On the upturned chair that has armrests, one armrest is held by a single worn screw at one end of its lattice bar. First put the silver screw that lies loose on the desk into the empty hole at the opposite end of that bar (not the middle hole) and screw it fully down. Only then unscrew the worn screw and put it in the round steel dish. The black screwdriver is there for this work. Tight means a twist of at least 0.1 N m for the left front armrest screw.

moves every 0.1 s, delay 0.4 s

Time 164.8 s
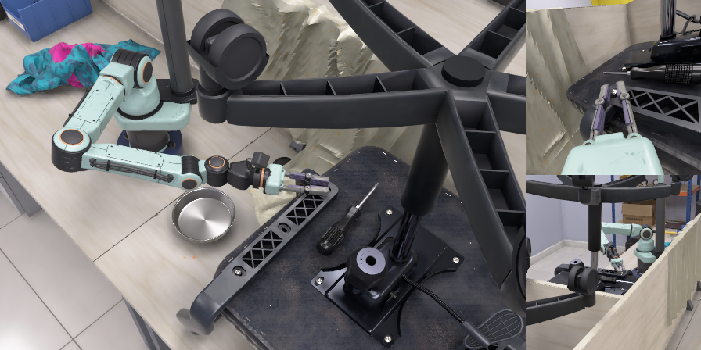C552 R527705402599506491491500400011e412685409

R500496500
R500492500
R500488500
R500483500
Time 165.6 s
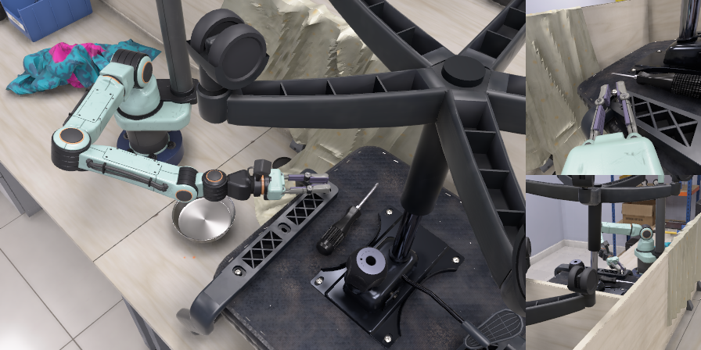C552 R527701402600506507507500400011e412684409

R500485500
R500492500
hold
hold
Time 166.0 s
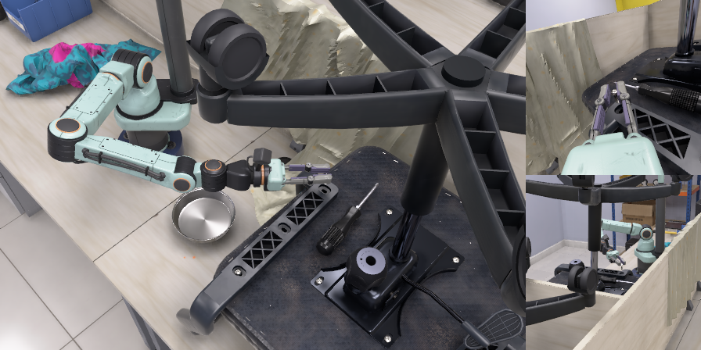C552 R527694402600506507507500400011e412680410

hold
R494499505500500503500
R486499513501500507500
R472498524501500513500
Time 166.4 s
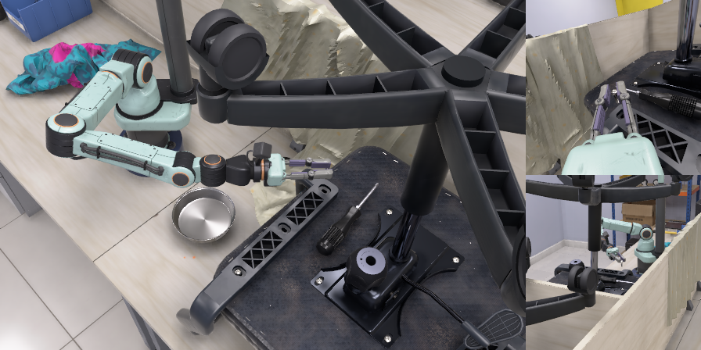C552 R527691402600506507507500400011e411677410

R462498533501500519500
R457503534501501523500
R458509529501501526500e475452539
R461515520501501526500
R465519513500501527500
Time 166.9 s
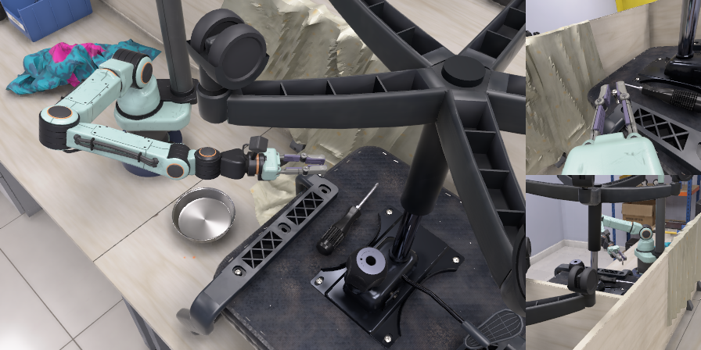C552 R522691407599515506506501400011e405669415

R468523505500501526500
R470526500500501526500
R471527497499501526500
R472528496499501526500
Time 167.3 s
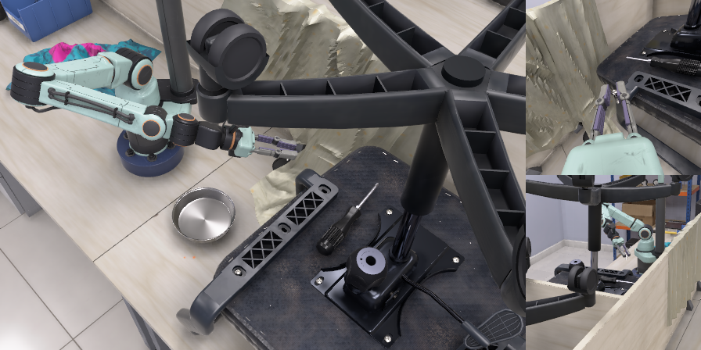C552 R510692415593537506505503400011e399657425

R473528495499501526500
R473528495499501526500
R473528495499500526500
R472529495499500526500
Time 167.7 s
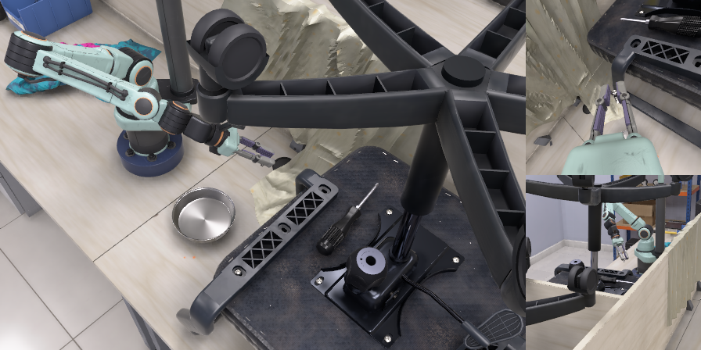C552 R500700416578562505503504400011e399648433

R472530496499500526500
R472532498498500525500
R471537501498499525500
R470542505498498525500
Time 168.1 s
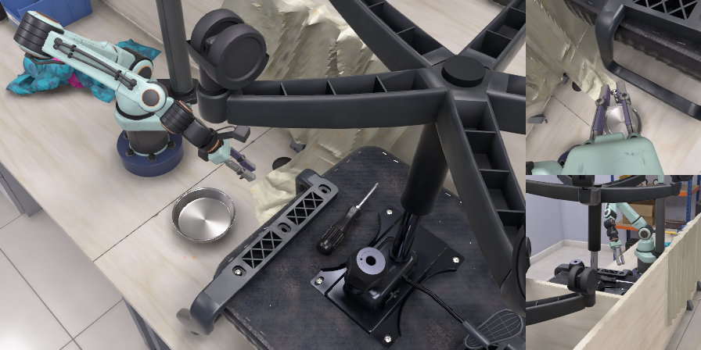C552 R490711414554584503501503400011e407641437

R471550511498497524500
R472556518497495521500
R475561522498494517500e525522471
R478562522498493514500e524529467
